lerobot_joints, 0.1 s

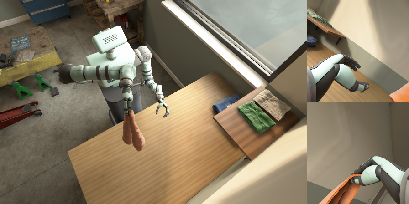R joints 146 44 -102 86 92 -110 125, 552 -103 681, 68 -36 -64, 57 -30 77, 0, tips 12 30 106, 19 40 105, 4 41 106. L joints 8 4 -7 131 24 -59 100, 487 132 289, 61 -78 -14, -78 -62 0, 45, tips 13 -11 104, 18 -68 105, 3 -68 105. Torso joints 303. Base. Camera 864 -174 1342, -41 26 -88, 49 87 3
{"right_j1.pos": 145.9, "right_j2.pos": 44.1, "right_j3.pos": -102.2, "right_j4.pos": 85.8, "right_j5.pos": 92.2, "right_j6.pos": -110.2, "right_j7.pos": 124.9, "right_grip.pos": 0, "right_thumb_x.pos": 12.4, "right_thumb_y.pos": 30.0, "right_thumb_z.pos": 105.7, "right_index_x.pos": 18.8, "right_index_y.pos": 40.4, "right_index_z.pos": 105.0, "right_middle_x.pos": 4.4, "right_middle_y.pos": 40.8, "right_middle_z.pos": 105.9, "left_j1.pos": 7.8, "left_j2.pos": 4.4, "left_j3.pos": -6.6, "left_j4.pos": 131.5, "left_j5.pos": 24.1, "left_j6.pos": -59.4, "left_j7.pos": 100.1, "left_grip.pos": 55, "left_thumb_x.pos": 13.0, "left_thumb_y.pos": -10.8, "left_thumb_z.pos": 104.4, "left_index_x.pos": 17.9, "left_index_y.pos": -67.7, "left_index_z.pos": 105.0, "left_middle_x.pos": 3.4, "left_middle_y.pos": -68.1, "left_middle_z.pos": 105.0, "t1.pos": 303.4, "forward.pos": 0.0, "left.pos": 0.0, "turn_left.pos": 0.0}

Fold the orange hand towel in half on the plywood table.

{"right_j1.pos": 145.9, "right_j2.pos": 44.1, "right_j3.pos": -102.2, "right_j4.pos": 85.8, "right_j5.pos": 92.2, "right_j6.pos": -110.2, "right_j7.pos": 124.9, "right_grip.pos": 0, "right_thumb_x.pos": 15.4, "right_thumb_y.pos": 56.5, "right_thumb_z.pos": 94.8, "right_index_x.pos": 15.2, "right_index_y.pos": 25.1, "right_index_z.pos": 97.5, "right_middle_x.pos": 4.4, "right_middle_y.pos": 32.7, "right_middle_z.pos": 101.5, "left_j1.pos": 7.8, "left_j2.pos": 4.5, "left_j3.pos": -6.5, "left_j4.pos": 131.5, "left_j5.pos": 24.1, "left_j6.pos": -59.4, "left_j7.pos": 100.1, "left_grip.pos": 55, "left_thumb_x.pos": 12.9, "left_thumb_y.pos": -10.3, "left_thumb_z.pos": 104.4, "left_index_x.pos": 17.9, "left_index_y.pos": -67.7, "left_index_z.pos": 105.0, "left_middle_x.pos": 4.0, "left_middle_y.pos": -67.7, "left_middle_z.pos": 105.0, "t1.pos": 303.4, "forward.pos": 0.0, "left.pos": 0.1, "turn_left.pos": 0.0}
